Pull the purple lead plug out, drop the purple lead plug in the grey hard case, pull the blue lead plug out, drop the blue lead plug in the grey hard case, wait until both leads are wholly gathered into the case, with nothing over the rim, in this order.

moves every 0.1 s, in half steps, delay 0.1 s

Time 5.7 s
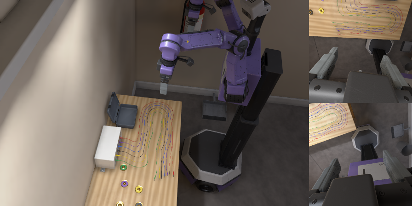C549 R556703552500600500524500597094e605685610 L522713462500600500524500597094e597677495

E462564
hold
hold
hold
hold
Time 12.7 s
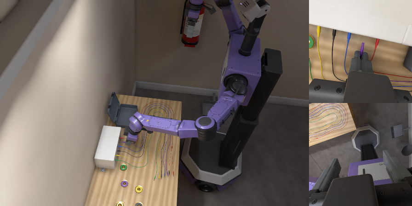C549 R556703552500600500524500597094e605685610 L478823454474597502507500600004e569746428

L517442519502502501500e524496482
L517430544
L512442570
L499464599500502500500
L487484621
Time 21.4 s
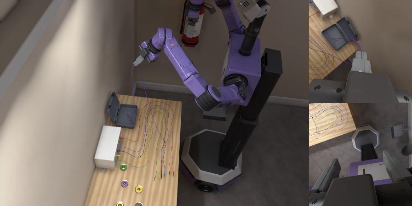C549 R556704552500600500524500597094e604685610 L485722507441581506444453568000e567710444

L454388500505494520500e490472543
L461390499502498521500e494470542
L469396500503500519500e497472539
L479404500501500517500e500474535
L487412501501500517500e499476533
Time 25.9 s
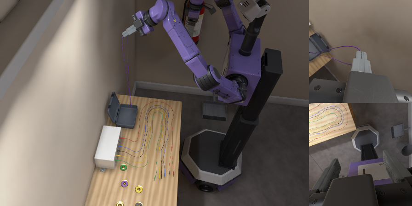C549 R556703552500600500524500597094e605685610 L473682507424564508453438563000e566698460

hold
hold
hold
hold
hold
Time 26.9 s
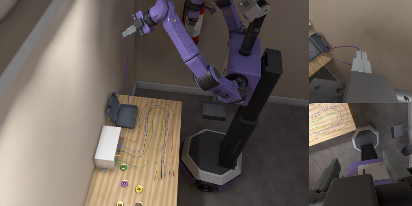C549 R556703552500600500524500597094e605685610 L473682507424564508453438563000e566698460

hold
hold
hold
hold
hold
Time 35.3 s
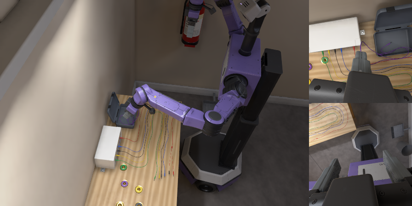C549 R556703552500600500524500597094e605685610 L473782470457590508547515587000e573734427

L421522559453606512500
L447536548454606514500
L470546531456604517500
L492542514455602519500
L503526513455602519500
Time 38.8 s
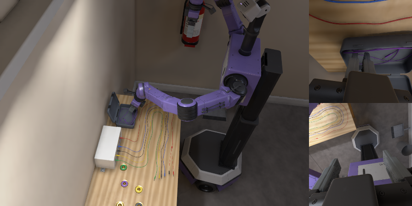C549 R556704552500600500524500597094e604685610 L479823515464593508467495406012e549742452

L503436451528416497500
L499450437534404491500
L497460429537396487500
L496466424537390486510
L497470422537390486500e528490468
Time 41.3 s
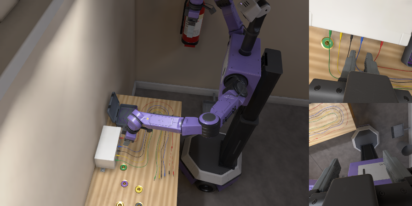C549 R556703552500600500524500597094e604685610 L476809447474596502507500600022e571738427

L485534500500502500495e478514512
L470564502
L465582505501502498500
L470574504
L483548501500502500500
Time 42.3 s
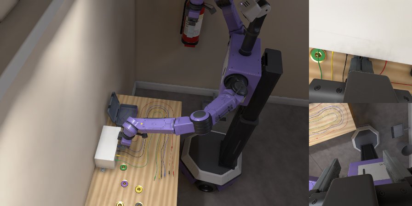C549 R556703552500600500524500597094e604685610 L471823447474597502509500600005e563742433

hold
L500500500
L508500500
L519500499
L536500498
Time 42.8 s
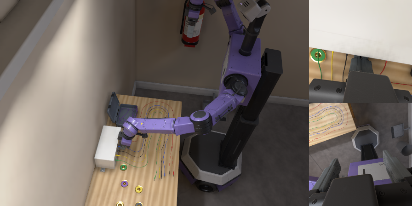C549 R556704552500600500524500597094e604685610 L471823447474597503509500600004e563742433

L549498497
L542498497
hold
hold
hold
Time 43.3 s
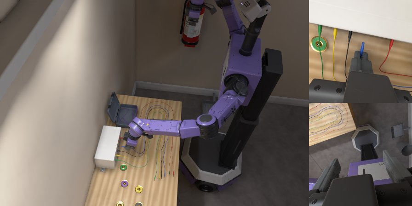C549 R557703552500600500524500597094e604685610 L478823446474597503509500600004e569742428

L499500502
hold
hold
hold
hold
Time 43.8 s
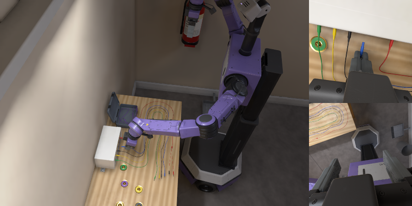C549 R556703552500600500524500597094e604685610 L478823447474597503509500600004e569742428

L509470507
L518442517
L518430538
L514442562498500499500
L502466590
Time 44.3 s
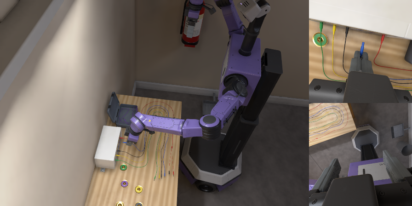C549 R556703552500600500524500597094e604685610 L480815450474596503509500600004e572740426

L490484609e462482531
L483496622500502500500
L481500626
L483500626
L484502624
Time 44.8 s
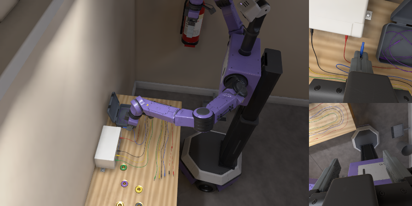C549 R556704552500600500524500597094e604685610 L478812473474597502509501600004e565736433

L484512622e444492567
L484522616
L484538601
L485550583
L490564559
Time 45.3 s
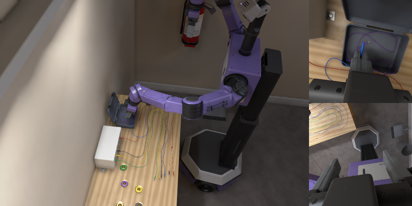C549 R556703552500600500524500597094e605685610 L475816497474597502510501600004e553734447

L491566539502502501538
L495550519
L496526507
L499508502499500502500
L500500500
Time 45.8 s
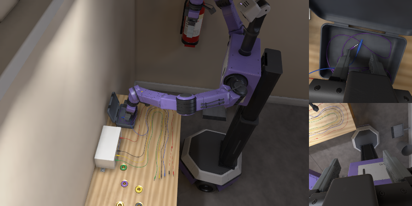C549 R556704552500600500524500597094e605685610 L473826504475597503510500599042e548738456

hold
hold
hold
hold
hold
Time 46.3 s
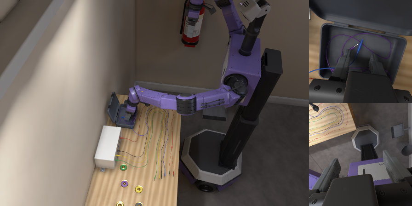C549 R556703552500600500524500597094e605685610 L473826504474597502510501599042e548738456

hold
hold
hold
hold
hold
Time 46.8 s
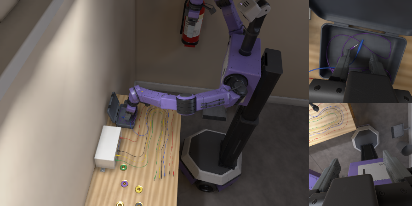C549 R556703552500600500524500597094e605685610 L473826504474597502510501599042e548738456

hold
hold
hold
hold
hold
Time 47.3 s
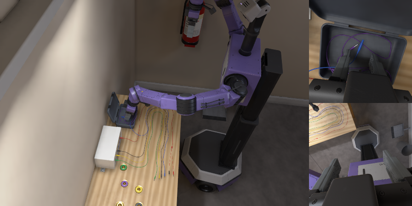C549 R556703552500600500524500597094e605685610 L473826504474597502510501599042e548738456

hold
hold
hold
hold
hold
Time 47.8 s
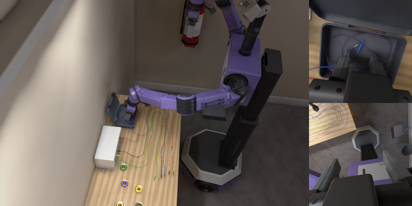C549 R556703552500600500524500597094e605685610 L473826504474597502510501599042e548738456

hold
hold
hold
hold
hold
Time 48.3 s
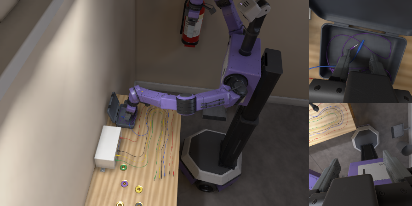C549 R556703552500600500524500597094e605685610 L473826504474597502510501599042e548738456

hold
hold
hold
hold
hold
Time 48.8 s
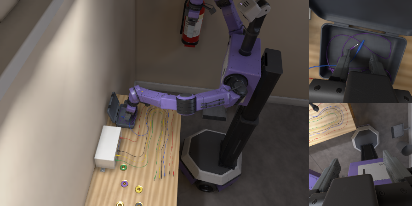C549 R556703552500600500524500597094e605685610 L473826504474597502510501599042e548738456

hold
hold
hold
hold
hold
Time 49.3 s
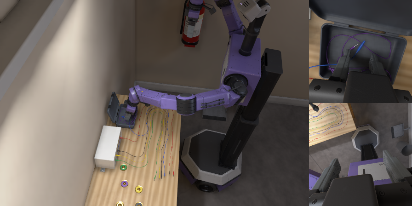C549 R556703552500600500524500597094e605685610 L473826504474597502510501599042e548738456

hold
hold
hold
hold
hold
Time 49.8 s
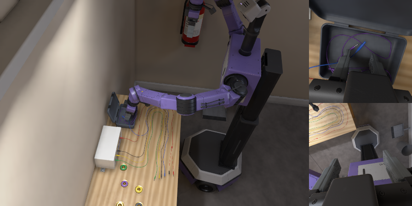C549 R556703552500600500524500597094e605685610 L473826504474597502510501599042e548738456

hold
L504468501501498498500e507490490
L510440503503492497484e511478484
L515426506505476495500e512468487
L520438510508458492500e507468498
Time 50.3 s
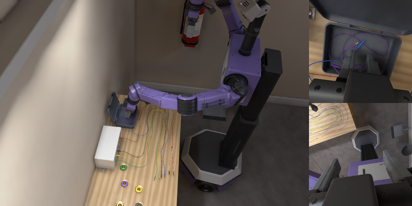C549 R556704552500600500524500597094e604685610 L474820504475597502508499600026e548736455

L523458515511436489500e501470511
L524474517514420485500e498476516
L526484520517410484500
L526488520517406484500
L526492518513404485500
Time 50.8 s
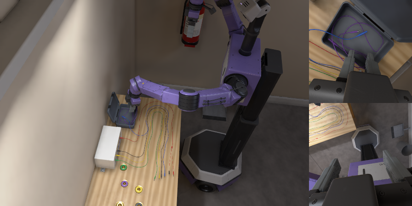C549 R556704552500600500524500597094e604685610 L479813508483598501458492590026e549730456

L526498518511404484500e494478529
L524504519509404484500e491486533
L522510519507404483500e491490533
L522512519505404483500e490492535
L522512519504410485500e491492531
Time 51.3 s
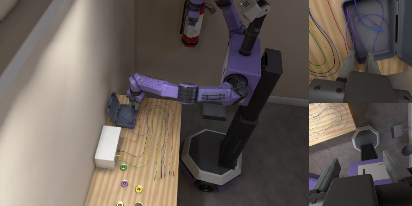C549 R556703552500600500524500597094e605685610 L484813511494600500409495541026e548726462

L515508513503436488500
L508502508502466494500
hold
L502500501
L502500501500500500500
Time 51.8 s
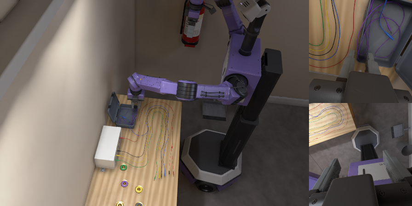C549 R556703552500600500524500597094e604685610 L487814513500600500400500507026e547725466

hold
hold
L504518501
L508534502
L510542501
L506536502499500502490
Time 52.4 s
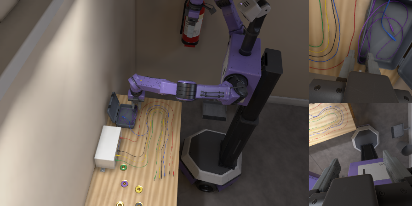C549 R556703552500600500524500597094e604685610 L488818514501600500400501507026e547725467

L498522499
L492512500500500500482
L485502500500500500500
L485500502
hold
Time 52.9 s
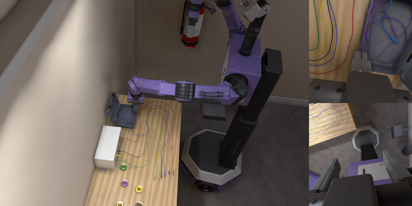C549 R556703552500600500524500597094e605685610 L486821514500600500400500507001e545728468

hold
hold
hold
L489484501502500509500e505494489
L477472502501500519500e509486484
L464470502502500530500e511478484
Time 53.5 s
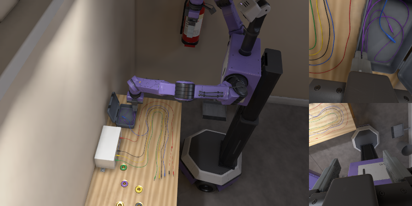C549 R556703552500600500524500597094e605685610 L485820514498600500400498507001e545728469

L455478504503500534500e509480490
L449490504504500538500e505484495
L446498506504500538500e504490499
L460500503502500530500
hold
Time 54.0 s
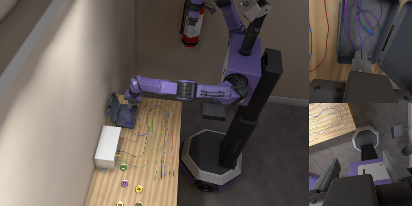C549 R556703552500600500524500597094e604685610 L475817515473596503404473506001e547725467

L494500500
hold
hold
hold
hold
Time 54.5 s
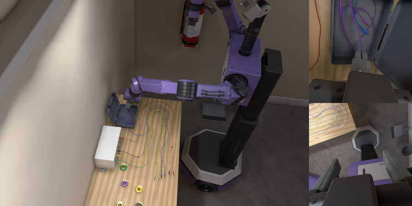C549 R556703552500600500524500597094e605685610 L473817515469595503405469506001e547724467

hold
L487504503503500505500
L476508504504500509500
L482520505502500509500
L500528506499500502500
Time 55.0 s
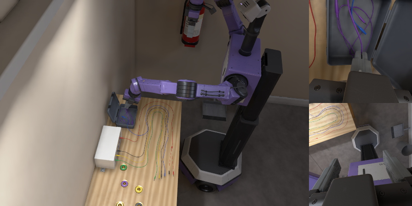C549 R556703552500600500524500597094e605685610 L471818515466594504406466506001e547725467

L519534505499500496500
L532534505499500489500
L537532502499500487500
L537530502498500485500
L533526501498500485500
